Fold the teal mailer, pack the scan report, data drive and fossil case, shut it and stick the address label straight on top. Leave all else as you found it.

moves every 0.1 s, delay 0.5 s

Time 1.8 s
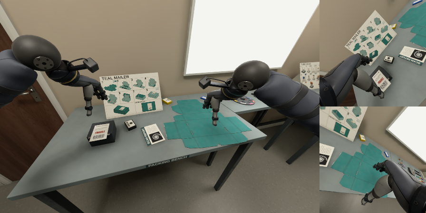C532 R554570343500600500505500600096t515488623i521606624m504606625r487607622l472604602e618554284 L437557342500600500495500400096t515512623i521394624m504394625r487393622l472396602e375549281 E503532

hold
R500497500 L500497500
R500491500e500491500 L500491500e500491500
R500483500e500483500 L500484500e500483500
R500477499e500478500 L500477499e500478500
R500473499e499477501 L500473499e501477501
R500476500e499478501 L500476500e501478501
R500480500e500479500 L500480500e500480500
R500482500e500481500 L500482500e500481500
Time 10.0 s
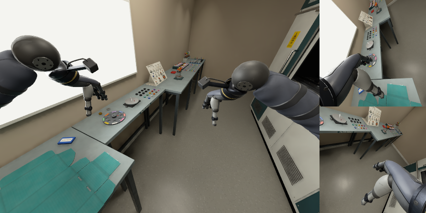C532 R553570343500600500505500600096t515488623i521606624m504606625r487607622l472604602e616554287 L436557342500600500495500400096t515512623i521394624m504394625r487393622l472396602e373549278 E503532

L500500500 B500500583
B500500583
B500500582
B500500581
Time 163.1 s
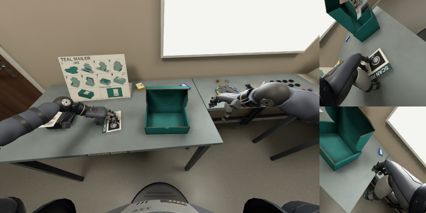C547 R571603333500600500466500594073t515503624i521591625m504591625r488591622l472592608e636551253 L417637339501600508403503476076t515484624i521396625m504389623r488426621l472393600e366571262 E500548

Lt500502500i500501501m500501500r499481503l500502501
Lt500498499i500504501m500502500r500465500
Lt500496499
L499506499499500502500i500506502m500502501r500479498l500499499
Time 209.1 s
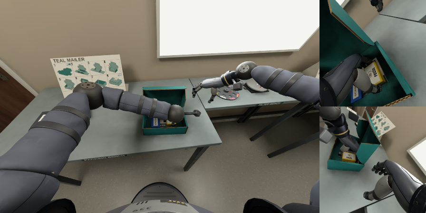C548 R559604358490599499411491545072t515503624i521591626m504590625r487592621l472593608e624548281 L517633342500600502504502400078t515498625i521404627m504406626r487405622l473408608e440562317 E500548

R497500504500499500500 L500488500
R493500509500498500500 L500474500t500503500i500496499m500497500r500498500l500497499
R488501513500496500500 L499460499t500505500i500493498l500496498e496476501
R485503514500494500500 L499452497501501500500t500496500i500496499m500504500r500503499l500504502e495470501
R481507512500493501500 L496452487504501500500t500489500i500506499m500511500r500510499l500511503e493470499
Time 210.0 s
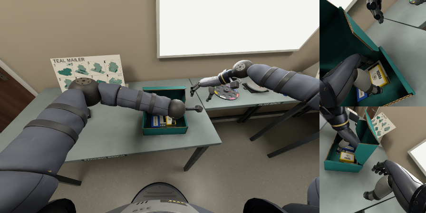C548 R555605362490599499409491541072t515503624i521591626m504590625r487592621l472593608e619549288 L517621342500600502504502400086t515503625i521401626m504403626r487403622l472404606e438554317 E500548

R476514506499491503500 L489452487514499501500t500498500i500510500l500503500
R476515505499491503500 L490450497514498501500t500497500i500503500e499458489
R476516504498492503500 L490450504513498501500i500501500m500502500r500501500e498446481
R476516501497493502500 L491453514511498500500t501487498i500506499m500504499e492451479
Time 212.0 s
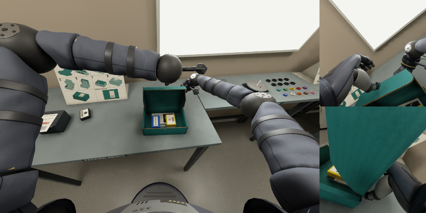C548 R516629366481596480402482503072t515503624i521591626m504590625r487592621l472593608e583569311 L507570358499591541504541409050t515486624i521421625m504421625r487420622l473418609e429523311 E500548

R500500496 L501514481493500500500
R500500495 L501516477493500500500
R501500495 L501519475493500500500e502504502
L501522475493500500500e503506503
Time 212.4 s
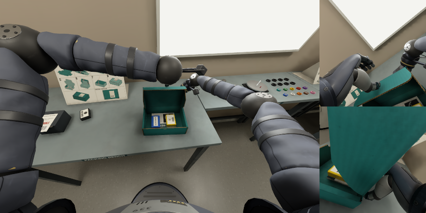C548 R516629365481596480402482503072t515503624i521591626m504590625r487592621l472593608e584569311 L507573356499592538504538408050t515486624i521421625m504421625r487420622l473418609e429525311 E500548

L501525475493500500500e503510504
L501527478493500500500t500502500e504511504
L501527482493500500500t500503500
L501526487494500499500i500500501
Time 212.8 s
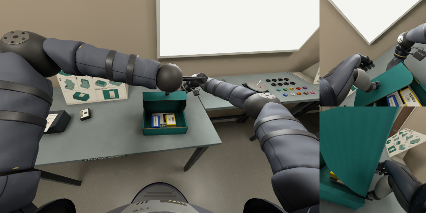C548 R516629363481596480402482503072t515503624i521591626m504590625r487592621l472593608e587569310 L508580346499596528504528404049t515484624i521421625m504421625r487420622l473418609e429527312 E500548

L501526490495500499500
L500523495497500500500
R500500500 L500520499498500500500t501498500r500503500l500503500
L500518501497500500500t501489500i500504500m500502500r500506500l500506500
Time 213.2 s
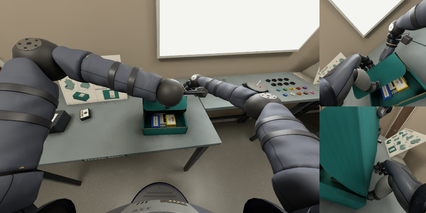C547 R516629363481596480402482503072t515503624i521591626m504590625r487592621l472593608e587569310 L508591337499598518504518402050t515486624i521421625m504420625r487420622l473418609e431532314 E500548

L500516502
L499515501500500500500e503505501
L499513500504500500500
L500513498508500501500
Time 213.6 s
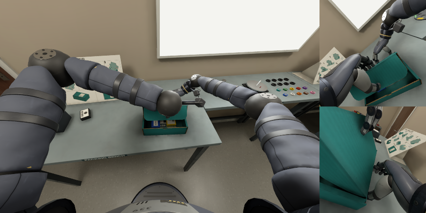C547 R516629363481596480402482503072t515503624i521591626m504590625r487592621l472593608e587569310 L508601333500599513504513401057t515491624i521420626m504420625r487420622l473419609e432538315 E500548

L500513496511500501500t500492499r500501500
L500513495512500501500
L500514495512500500500
L500514496510500500500t500494500i500499500
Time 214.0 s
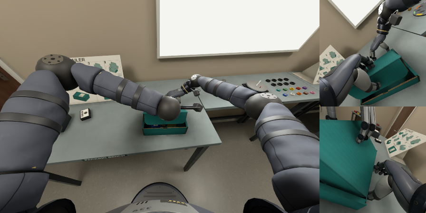C547 R516629363481596480402482503073t515503624i521591626m504590625r487592621l472593608e587569310 L508607333500599514504514401051t515488625i521423626m504421625r487425622l473424609e433540316 E500548

Rt501499500 L500513496508499500500t500496500m500501500
Ri501500499 L500509496t500499500
L500504496500500500500t500501500m500499500r500499500l500499500
Ri501500500 L500504496497500500500t500502500i500498500m500498500r500498500l500497500e501499500
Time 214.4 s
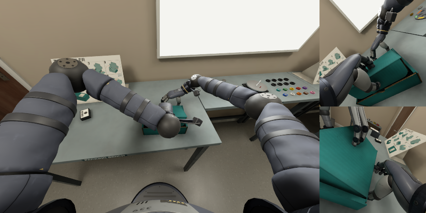C547 R516629363481596480402482503073t514503624i521591626m504590625r487592621l472593608e587569310 L508611331499595531503531405051t515487624i521423626m504420626r487425622l473424609e439544317 E500548

L500506495495500500500t500501500i500499500m500499500r500499500l500498500
L500507494494500500500t500502500i500499500m500499500r500498500l500498500
Ri499500500 L500508494493500500500t500505500i500495500m500496500r500493500l500493500
L500508496493500499500t500508499i500488499m500491499r500486500l500489500
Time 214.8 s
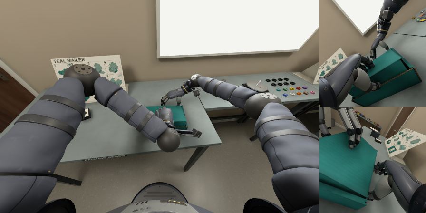C548 R516629363481596480402482503073t515503624i521591625m504590625r487592621l472593608e587568310 L508615328499592538504538408053t515488625i521421626m504419626r487425622l473424609e443547317 E500548

L500508496493500499500t500503499i500492499m500495499r500491500
L501508497495500500500t501505500i500493500m500492499r500491500l501495499
L500508498497500500500i500498500m500494500l500495498
L500507499
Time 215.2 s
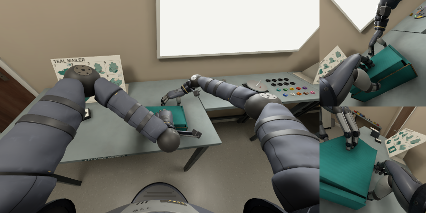C547 R516629363481596480402482503073t515503624i521591625m504590625r487592621l472593608e587569310 L508618326498595530504530405060t514491625i521418626m504414626r487421622l473419609e442549317 E500548

L500505500t500501500
Lm500499501l499497499
Lm500501501
Rt500501500 Li500501501
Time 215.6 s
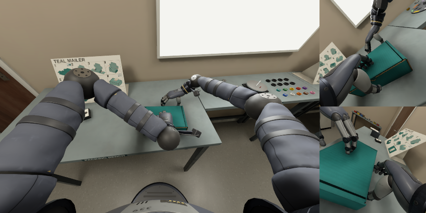C547 R516629363481596480402482503073t515502624i521591625m504590625r487592621l472593608e587569310 L509621324499597523504523403076t515498624i521407625m504406624r487408622l473410609e441551318 E500548

Lm500502501
L500501501m500503501
R500500504 L500490500
R500499507 L499476499t500496500i500503500m500505501r500503500l500504501e494484499
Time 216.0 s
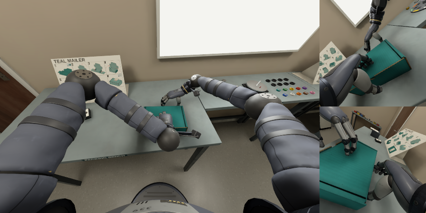C547 R516629363481596480402482503073t515502624i521591625m504590625r487592621l472593608e587569310 L509622324499597524504524403078t515498624i521407625m504404624r487407622l473407608e441551318 E500548

R500496507500501500500 L495462498t500488500i500510499m500512500r500511500l500511502e491473497
R502491505501502500500 L489457496501500500500t500488500m500512500l500511501e485471496
R503487502502503499500 L473470493504500501500t500489500i500511500m500512500r500511499l500513500e476479495
R504485500502503498500 L455488493507499501500t500490500i500512500m500512500r500512499l500511500e464489494
R504484499503503498500 L447499501508499500500t500491500i500512500m500511500r500511500l500505500e454494491
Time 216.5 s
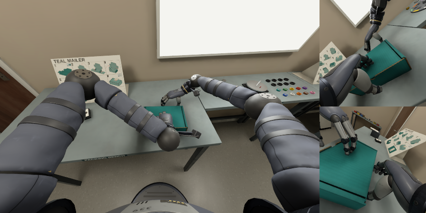C548 R516629364481596480402482503073t515503624i521591625m504590625r487592621l472593608e585569310 L508619324499597523504523403076t515498624i521408626m504407625r487407622l472406608e440548317 E500548

R504482499503503499500 L445501512507499500500t500497500i500505500m500506500r500505500l500504500e447494485
R504481499502503499500 L446502524507499501500t500497500i500503500m500503500r500503500e442493479
R506481499502503498500 L447501532508499501500e441494472
R507481498503503498500e513483496 L447501531508499501500t501488498i500507499m500504499e444497468
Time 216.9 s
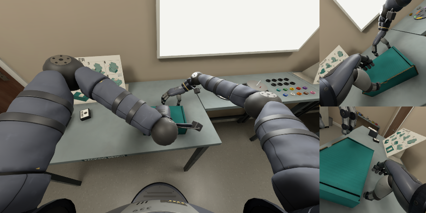C547 R517625366482597482402482506073t515503624i521591625m504590625r487592621l472593608e587565310 L500605322498596527504527404050t515485624i521420625m504421626r487420622l473422609e429539315 E500548

R507483496503502498500 L451501524507499501500t500496499i500502499m500502499e444514465
R504490497 L470501513505500501500t500501500i500499500m500499500e457530473
R501497499 L489501504e474535484
Le487535491
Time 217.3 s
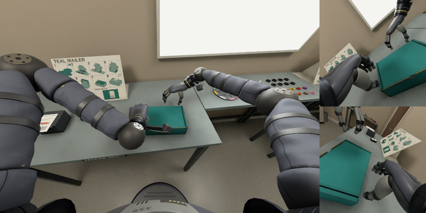C548 R519617366483598486402484510073t515503624i521591625m504590625r487592621l472593608e594560308 L476605329498593538505538408035t515479625i521429625m504429626r487429621l473427609e405536306 E500548

Re499499501 Le490534492
Le492534491
Le493533490
R499499499 Le495531490
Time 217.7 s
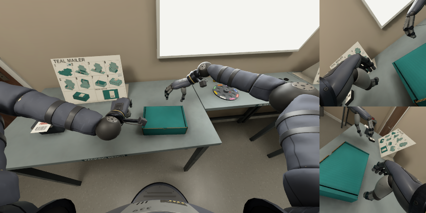C547 R522611365485598490402487512073t515503624i521591625m504590625r487592621l472593608e597555307 L460605338497589546505546411029t515475624i521431625m504431625r487430621l473428609e387546295 E500548

Le497531490
Le498530490
Le499531489
Le501530489
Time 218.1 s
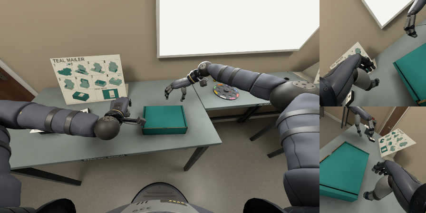C548 R522611365485598490402486512073t515503624i521591625m504590625r487592621l472593608e597554306 L460605338496589546505546411032t515476624i521430625m504430625r487430621l473428609e382560291 E500548

Le503529489
Le504531488
Le506532487
Le508531487
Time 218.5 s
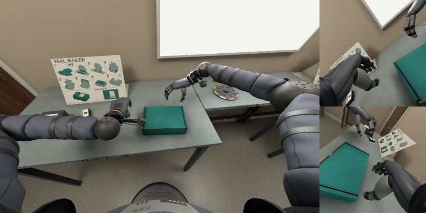C548 R522612365485598490402486512073t515503624i521591625m504590625r487592621l472593608e597555306 L460605338496589546505546411032t515476624i521430625m504430625r487430621l473428609e382574286 E500548

Le510531486
Le512532485
Le514532485
Le517532484
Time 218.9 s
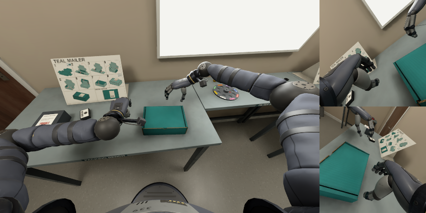C548 R522611365485598490402486512073t515503624i521591625m504590625r487592621l472593608e597555306 L460605338496589546505546411032t515476624i521430625m504430625r487430621l473428609e383587281 E500548

Le520532483
Le523532482
Le526532482
Le529531482
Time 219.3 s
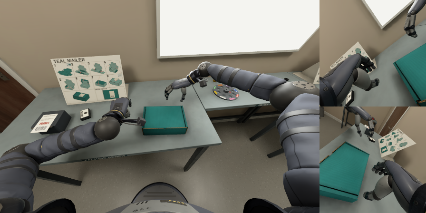C547 R522612365485598490402486512073t515503624i521591625m504590625r487592621l472593608e597555306 L460605338496589546505546411032t515476624i521430625m504430625r487430621l473428609e388601275 E500548

R501499499t500496500i500504500m500504500r500503500l500503499 L496500500e526526480
R505494496501501498500t500492500i500508500m500508500r500507500l500506497 L477500504504499500500e497509472
R509490493502501497500 L457501508507499501500
R511489490502501496500l500504498 L446501506508499501500
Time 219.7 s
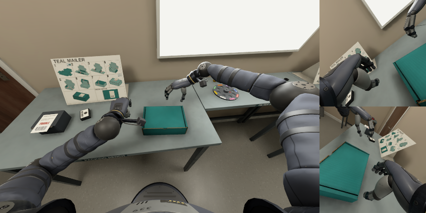C548 R522612365485598490402486512073t515503624i521591625m504590625r487592621l472593608e597555306 L460605338497589546505546411032t515476624i521430625m504430625r487430621l473428609e398615267 E500548

R512491488501500496500 L445501501508499500500
R513494487501499496500 L446501494508499500500
R514495487501499496500 L448501488508499501500
R514496487501499496500 L453501482508500501500e482474437
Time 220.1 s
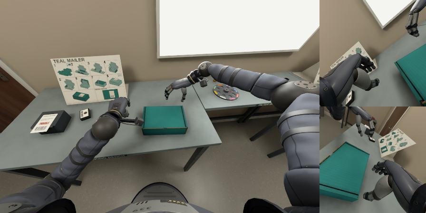C548 R523610364487599491402488512084t515497624i521597625m504596625r487596621l472595607e599552305 L453605340496587549506549413032t515476624i521430625m504430625r487430621l473428609e397619255 E500548

R512497488501499496500 L455501477507500501500e504490433
R511497488501499496500 L455502469507499501500m500501500e524500425
R512496489501499496500 L452502458507498501500e536498418
R513497488501499496500 L450502448507498501500
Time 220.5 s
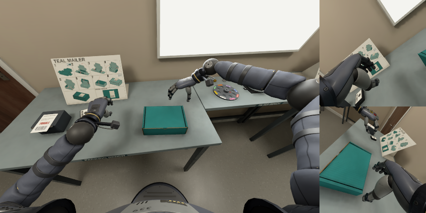C548 R529607359493600493401494512089t515495624i521599625m504598625r487598621l473596606e605548300 L429606340495581558506559419032t515476624i521430625m504430625r487430621l473428609e379606232 E500548

R514496487501499496500 L449502442508498501500
R513496487501499496500 L448502448508499501500
R513497488501499496500 L446502467508499501500
R512497489501499496500 L446503486508499501500
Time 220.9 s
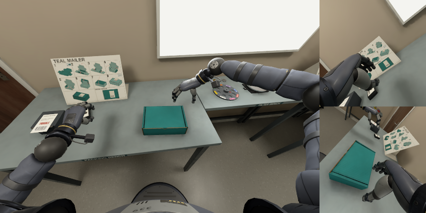C548 R535605354499600495401499510089t515495624i521599625m504598625r487598621l473596606e610546296 L409606328494574567506567426031t515476624i521430625m504430625r487430621l473428609e386602200 E500548

R510497490500499496500 L446504494508499500500
R509497491500499497500 L446503493508499500500
R509498491501499497500 L447501492508498501500e493505509
R508498492 L452501492507498501500e492507511
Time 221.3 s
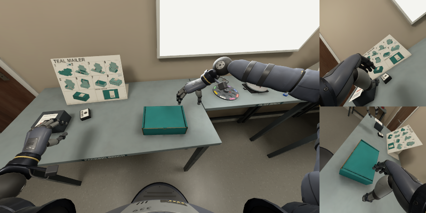C547 R540603349505600497401505509089t515495624i521599625m504598625r487598621l473596606e614543292 L386606307492566575506575434031t515476624i521430625m504430625r487430621l473428609e397587176 E500548

R507498494500500498500 L461501494505499500500e492506511
R505499496 L473501497504499500500e494505509
L487501499e497502505
Le499501501
